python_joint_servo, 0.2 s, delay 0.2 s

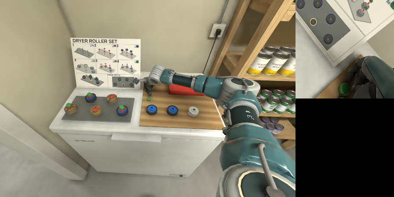R joints 71 55 -83 85 52 -53 50, 651 -299 9, 0 0 -100, 99 -15 0, 19, tips 17 23 107, 17 71 108, 6 44 74, -10 40 66, -21 39 59. Torso joints 680. Base. Head -26 46. Camera 126 -41 553, 62 -31 -72, -45 -90 0
arm.servo_j([1.235, 0.966, -1.449, 1.479, 0.905, -0.920, 0.868])
arm.gripper.move(0.019)
arm.move_thumb(0.017, 0.023, 0.107)
arm.move_index(0.017, 0.071, 0.108)
arm.move_middle(0.006, 0.044, 0.074)
arm.move_ring(-0.010, 0.040, 0.066)
arm.move_little(-0.021, 0.039, 0.059)
torso.move(0.680)
base.move(0.000, 0.000, 0.000)
head.move(-0.461, 0.801)

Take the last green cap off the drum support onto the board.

arm.servo_j([1.360, 0.978, -1.435, 1.551, 0.980, -1.059, 0.851])
arm.move_little(-0.021, 0.039, 0.060)
